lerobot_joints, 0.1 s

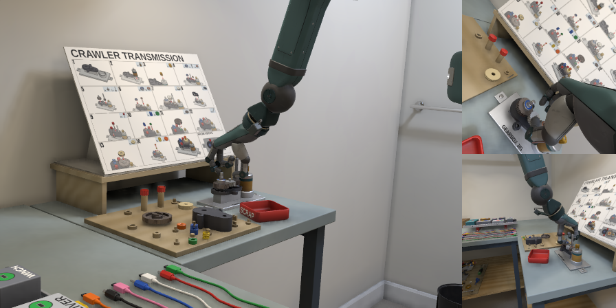R joints 14 63 100 -22 -7, 626 -126 63, 3 -8 -100, 99 -14 4, 17, tips 17 24 106, 17 69 108, 7 43 73. Torso joints 852. Base. Camera 125 1036 336, 39 -91 -17, -92 -40 5
{"j1.pos": 13.6, "j2.pos": 63.0, "j3.pos": 100.0, "j4.pos": -22.3, "j5.pos": -7.3, "grip.pos": 18, "thumb_x.pos": 17.2, "thumb_y.pos": 24.3, "thumb_z.pos": 106.3, "index_x.pos": 17.2, "index_y.pos": 69.4, "index_z.pos": 107.6, "middle_x.pos": 6.6, "middle_y.pos": 43.4, "middle_z.pos": 73.2, "t1.pos": 851.7, "forward.pos": 0.0, "left.pos": 0.0, "turn_left.pos": 0.0}

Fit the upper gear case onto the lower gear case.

{"j1.pos": 12.1, "j2.pos": 61.7, "j3.pos": 100.5, "j4.pos": -21.5, "j5.pos": -7.3, "grip.pos": 18, "thumb_x.pos": 16.5, "thumb_y.pos": 23.7, "thumb_z.pos": 107.0, "index_x.pos": 16.9, "index_y.pos": 69.3, "index_z.pos": 108.4, "middle_x.pos": 6.6, "middle_y.pos": 43.5, "middle_z.pos": 74.1, "t1.pos": 851.6, "forward.pos": 0.2, "left.pos": 0.0, "turn_left.pos": 0.0}
